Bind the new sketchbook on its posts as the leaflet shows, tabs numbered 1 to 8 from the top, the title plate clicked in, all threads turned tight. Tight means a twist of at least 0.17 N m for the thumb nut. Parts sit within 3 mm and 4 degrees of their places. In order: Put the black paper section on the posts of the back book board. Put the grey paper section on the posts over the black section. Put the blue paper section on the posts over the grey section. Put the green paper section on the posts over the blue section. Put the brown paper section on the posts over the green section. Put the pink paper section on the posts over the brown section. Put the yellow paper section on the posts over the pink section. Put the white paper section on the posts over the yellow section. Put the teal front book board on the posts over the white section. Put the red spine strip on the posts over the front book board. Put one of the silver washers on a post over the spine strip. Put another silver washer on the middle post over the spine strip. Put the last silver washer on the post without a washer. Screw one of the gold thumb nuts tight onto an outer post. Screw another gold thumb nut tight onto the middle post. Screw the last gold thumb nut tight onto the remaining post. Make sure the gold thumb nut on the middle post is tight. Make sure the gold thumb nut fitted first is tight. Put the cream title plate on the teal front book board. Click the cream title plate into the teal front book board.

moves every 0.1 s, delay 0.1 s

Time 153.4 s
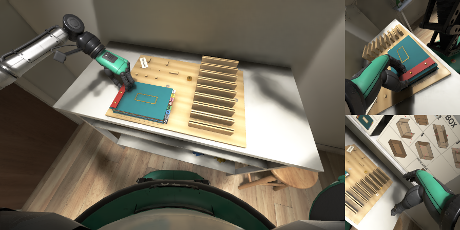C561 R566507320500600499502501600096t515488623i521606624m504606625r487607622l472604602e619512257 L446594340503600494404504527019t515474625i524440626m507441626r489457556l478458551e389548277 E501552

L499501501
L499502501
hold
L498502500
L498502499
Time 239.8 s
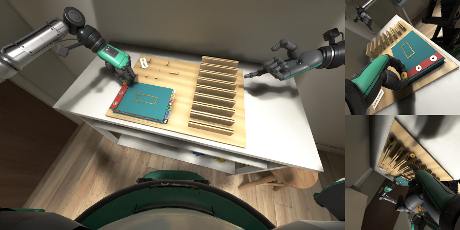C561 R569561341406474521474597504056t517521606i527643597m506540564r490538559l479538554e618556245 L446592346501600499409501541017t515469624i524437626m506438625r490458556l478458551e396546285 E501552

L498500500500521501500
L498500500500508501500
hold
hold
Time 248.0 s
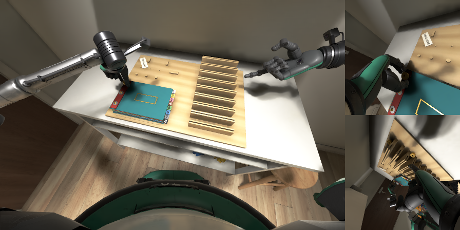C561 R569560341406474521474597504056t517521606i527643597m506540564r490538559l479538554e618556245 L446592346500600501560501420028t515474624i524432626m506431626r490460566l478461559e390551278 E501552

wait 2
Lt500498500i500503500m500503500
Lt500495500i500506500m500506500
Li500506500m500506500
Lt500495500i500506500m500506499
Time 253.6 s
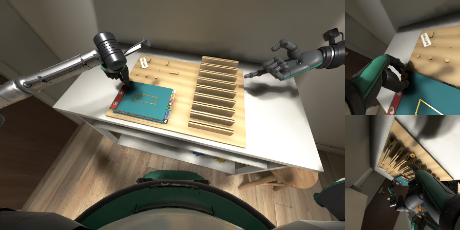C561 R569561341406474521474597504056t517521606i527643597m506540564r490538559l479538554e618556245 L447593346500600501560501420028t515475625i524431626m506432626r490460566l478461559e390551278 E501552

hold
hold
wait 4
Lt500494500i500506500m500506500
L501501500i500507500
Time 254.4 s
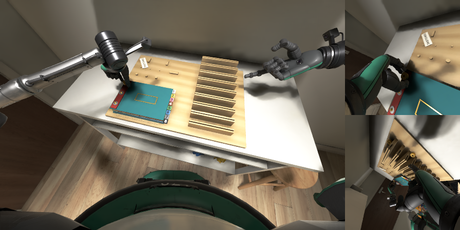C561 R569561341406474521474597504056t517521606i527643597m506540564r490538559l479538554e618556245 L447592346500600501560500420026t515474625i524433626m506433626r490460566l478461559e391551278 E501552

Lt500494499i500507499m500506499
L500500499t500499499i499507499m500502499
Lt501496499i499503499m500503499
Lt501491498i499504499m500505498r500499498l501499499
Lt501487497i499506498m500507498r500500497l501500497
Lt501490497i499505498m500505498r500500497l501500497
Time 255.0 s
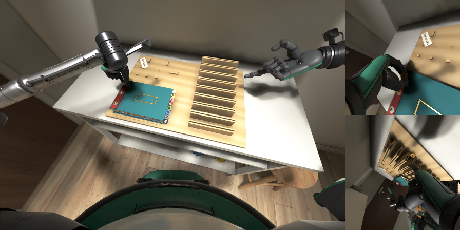C561 R569561341406474521474597503056t517521606i527643597m506540564r490538559l479538554e618556245 L447593346500600501560500420018t515470624i524438626m506437626r490460566l479461559e391551278 E501552

L500500500500504500500r500500497l501500497
L500500500500514500500t501491498r500500497
L500500499500526500500r500500497l500500498
L500500499500538500500e474484475
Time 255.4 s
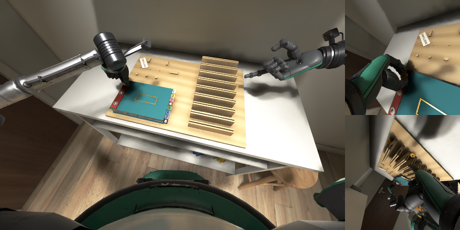C561 R569561341406474520474597504056t517521606i527643597m506540564r490538559l479538554e618556245 L447593346500600501549500413017t515469624i524438625m506437625r490460561l479461555e387550274 E501552

L500500499500546499500t500490497i499506499m500505498r500499497l500500498
L500500499500549499500t500489497m500506498l500499498
L500501499500549499500t500488496i499507498m500507497r500499497
L500501499500547499500t500488496r500499498l500499498
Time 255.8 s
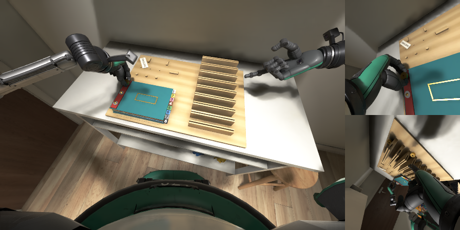C561 R569560341406474520474597504056t517521606i527643597m506540564r490538559l479538554e619556245 L447593346500600500485500401016t515469624i524438626m506437625r490459558l479460553e378543264 E501552

L500501499499546499500
L500501499499547500500r500499499l500499499
L501501500500547500500
L500500500500548499500
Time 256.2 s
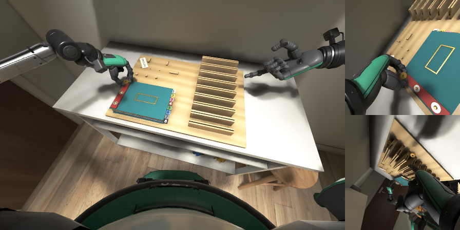C561 R569560341406474521474597504056t517521606i527643597m506540564r490538559l479538554e618556245 L447593346500600499427500432016t515469624i524439625m506437625r490458556l478459551e378542265 E501552

L500500500500549499500r499499499l500499500
L500500500500549499500e522508530
L500500500500549500500
L500500500500550500500
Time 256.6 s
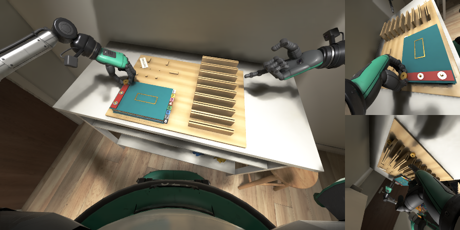C561 R569560341406474521474597504056t517521606i527643597m506540564r490538559l479538554e618556245 L447593346501600499400501495016t515469624i524439625m506438625r490457556l478458551e387546276 E501552

L500500500500548500500
L500500500500541501500
L500499500499532501500
L500499500499518501500
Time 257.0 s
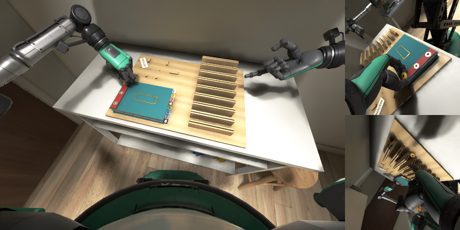C561 R569560341406474521474597503056t517521606i527643597m506540564r490538559l479538554e618556245 L447593346501600499417501555016t515470624i524439625m506438625r489457556l478458551e399547287 E501552

Le505495505
hold
Lt499487496m500505498
Lt499492498i499503499m500503499
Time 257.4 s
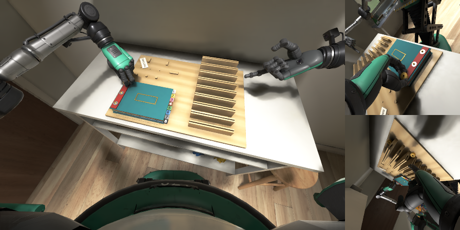C561 R569561341406474520474597504056t517521606i527643597m506540564r490538559l479538554e618556245 L447593346500600499423501563016t515469624i524439625m506438625r489457556l478458551e400546289 E501552

L500500500500498500500t500498500i500501500m500501500
L500500500501494500500t500501500i500499500m500499500
L500499499501486500500t500501500i500499500m500499500
L500499499500475500500t500502500i500498500m500498500
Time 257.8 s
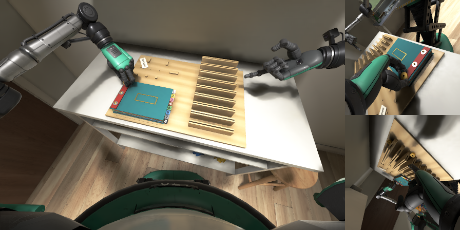C561 R569561341406474520474597504056t517521606i527643597m506540564r490538559l479538554e618556245 L447593346500600499419501558019t515471624i525438626m506437625r489457556l478458551e399546288 E501552

L500500499500461500500t500502500i500498500m500498500
L500499499500450500500t501503500i500497500m500497500
L500499499500444500500e464492461
L500499499500444500500t500501500i500497500m500498500r500502502l500501501
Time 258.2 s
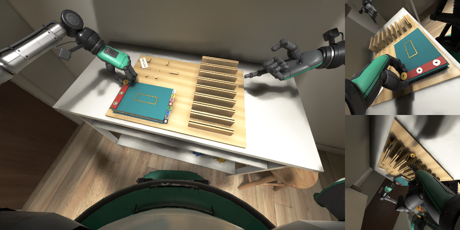C561 R569561341406474520474597504056t517521606i527643597m506540564r490538559l479538554e618556245 L447593346500600499400500492026t516475624i525434626m506434625r489457556l478458551e385546274 E501552

L501499499501448500500i499497500r500502506l501502505
L501499499501451500500i499498500m501499500r500500505l501501503
L501500499501453499500r500500503l501501505
L500500500501453500500r500500502l500500503
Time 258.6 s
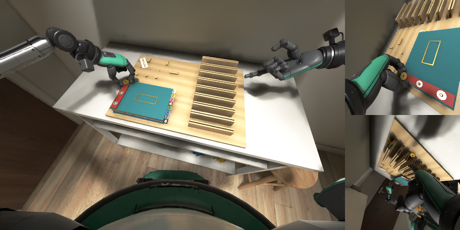C561 R569561341406474520474597504056t517521606i527643597m506540564r490538559l479538554e618556245 L447592346500600500431500428028t515475624i524432626m506432625r490459561l478460555e377541263 E501552

L500500500500452500500r500500502
L500498501500449500500r500500502l500500502e507512508
L501499501501447500500r500500502
L500500501501445500500r500500502
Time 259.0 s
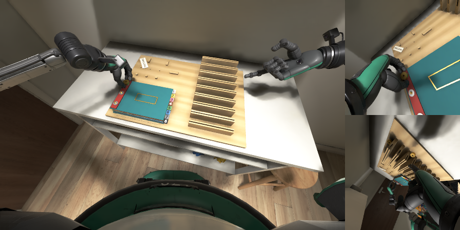C561 R569561341406474520474597504056t517521606i527643597m506540564r490538559l479538554e618556245 L447592346501600500496500400028t515475624i524432626m507432625r490459564l478460558e380545266 E501552

L500500501500446501500r500500502l501501501e527517533
L500500500500455501500
L500500500500468501500r500501501
L499501500499483501500
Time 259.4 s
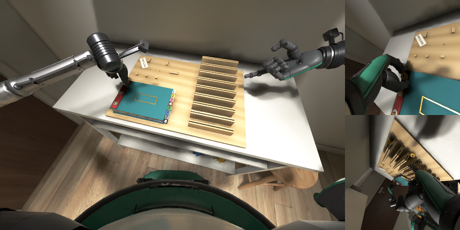C561 R569561341406474521474597503056t517521606i527643597m506540564r490538559l479538554e618556245 L447592346501600502553501415028t515475624i524432626m507432625r490459565l479461560e387550275 E501552

hold
hold
hold
Lt500496500i500505500m500504500
Lt500495500i500506500m500505500
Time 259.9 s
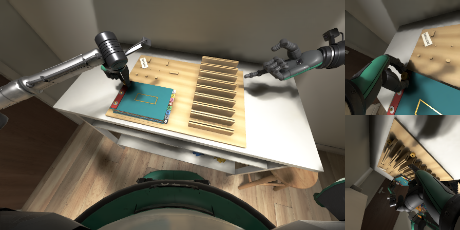C561 R569561341406474521474597504056t517521606i527643597m506540564r490538559l479538554e618556245 L447593346500600501560500420028t515475624i524432626m507432625r490460566l479461560e391552278 E501552

Lt500495500i500506500m500505500
Lt500495500i500506500m500505500
Lt499500500i500502500m500501500
Lt500495499i499503499m500503499
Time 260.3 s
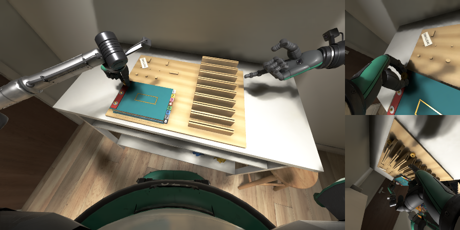C561 R569561341406474521474597504056t517521606i527643597m506540564r490538559l479538554e618556245 L447593346500600501560500420018t515471625i524438626m507437626r490460566l479461559e391552278 E501552

Lt501489497i499505498m499505498r500500497l500500498
Lt501486496i499506498m499506497l501500497
L500500499500503500500i499506498r500500497
L500500499500513500500t501486496i499508498m500508497r500500497l501499497e489492492
L500500499500525500500
L499500499500537500500t500487496r500500497l500500498
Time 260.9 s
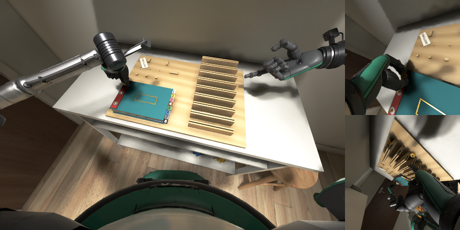C561 R569561341406474521474597503056t517521606i527643597m506540564r490538559l479538554e618556245 L447593346500600501550500413016t516469624i524439626m506437625r490460562l479460556e387549275 E501552

L500500498500545500500r500499497l500500498
L500500498500549500500
L500501498499549499500r500499498l500499498
L499501498499548499500
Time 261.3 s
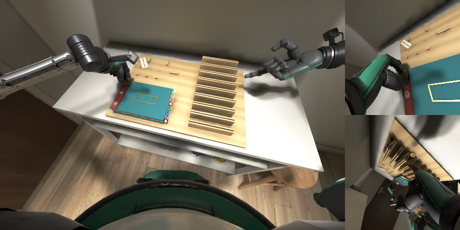C561 R569561341406474520474597504056t517521606i527643597m506540564r490538559l479538554e618556245 L447593346500600500487500401016t516469624i524439626m506437626r490459558l479460553e379544264 E501552

L499501498500547499500
L499501498500547499500r500499498l500499499
L499501498499547499500
L498501499499548499500
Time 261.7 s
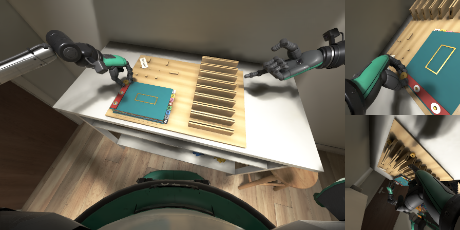C561 R569561341406474521474597504056t517521606i527643597m506540564r490538559l479538554e618556245 L446593346500600500428500431016t515469624i524439626m506437626r490458557l478459552e378543264 E501552

L498500499499549499500t501488497i498508497r500498499e516507524
L498500499499549500500
L498500500499549500500
L498500500499549500500
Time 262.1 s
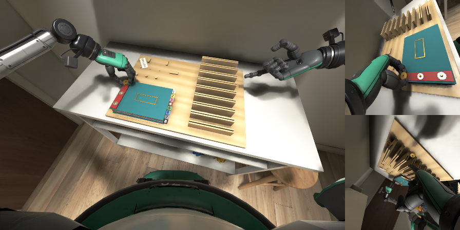C561 R569561341406474521474597504056t517521606i527643597m506540564r490538559l479538554e618556245 L446593346500600500400500494016t515469624i524439626m506437626r490457556l478459551e386546275 E501552

L498500500499548500500
L498500500500542500500e529497529
L498500500500533500500
L498499500500518501500
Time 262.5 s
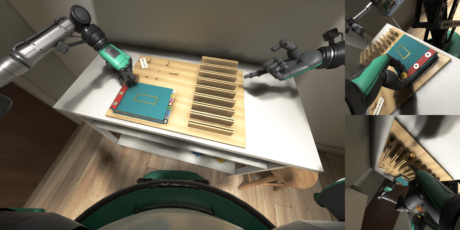C561 R569561341406474521474597503056t517521606i527643597m506540564r490538559l479538554e618556245 L446593346501600499416501555016t515469624i524439626m506437626r490457556l478459551e398546287 E501552

L499499500500506501500
hold
hold
L499500500500498500500t500494499i499504499m500504499
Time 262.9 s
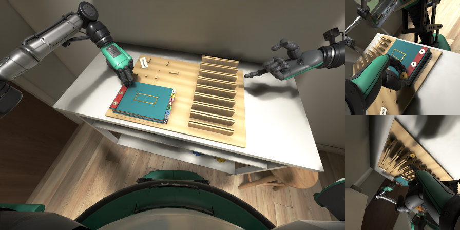C561 R569560341406474521474597504056t517521606i527643597m506540564r490538559l479538554e618556245 L446593346500600499423501564016t515469624i524439626m506437626r490457556l478459551e400546289 E501552

L499500500500495500500t501500500i500500501m500501500
L499499500500486500500t500501500i500499500m500499500
L499499500500475500500t500501500i500499500m500499500
L499499500500461500500t500502499i500498499m500498499
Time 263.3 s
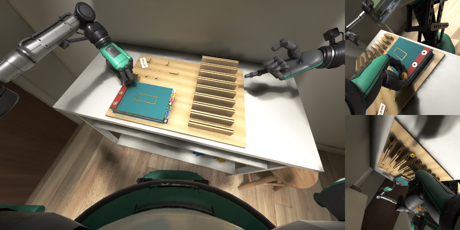C561 R569560341406474520474597504056t517521606i527643597m506540564r490538559l479538554e618556245 L446592346500600499412501548020t515470625i524437626m506434626r490457556l478459551e396546285 E501552

L500499499501449500500t500503499i500497499m500498499e464498465
L501499499501443500500t500504500i500494499m500497499r500502504l500501501
L501498499501443500500i499495499l501503503
L502498500501446499500m500499500r500502507l501502505
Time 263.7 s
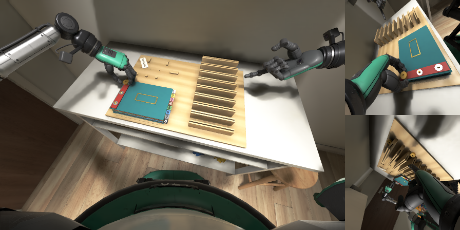C561 R569560341406474520474597504056t517521606i527643597m506540564r490538559l479538554e619556245 L446592346499600499403499475028t515474624i524431625m506431625r490458559l478460553e382545270 E501552

L502499500501450499500i500500501m500501500r500500504
L502499499501452499500i500501501r500500504l500500502e488488482
L502499499501453499500l500500502
L502498499501453500500r500500502
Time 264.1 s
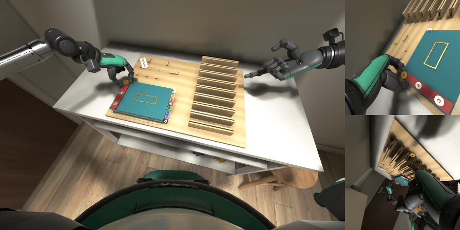C561 R569561341406474520474597504056t517521606i527643597m506540564r490538559l479538554e618556245 L446592346500600499443500418028t515475624i523431626m506431625r490459564l478461557e377541262 E501552

L501499500501450500500r500500502l500500502
L501499501501447500500
L501500501501445500500r500501501l501500501
L501500501501446500500
